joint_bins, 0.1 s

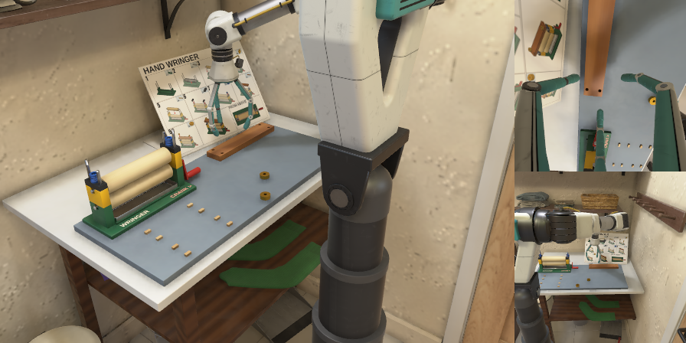R joints 80 48 -104 85 85 -69 -118, 615 -337 113, -1 0 -100, -92 39 1, 93, tips 0 -53 200, 46 27 200, -46 26 199. Torso joints 509. Base. Camera -306 624 706, 56 -67 -49, -77 -63 -3

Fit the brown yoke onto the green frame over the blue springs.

125 130 129 122 128 132 106 137 128 128 128 128 128 128 128 128 128 128 128 128 128
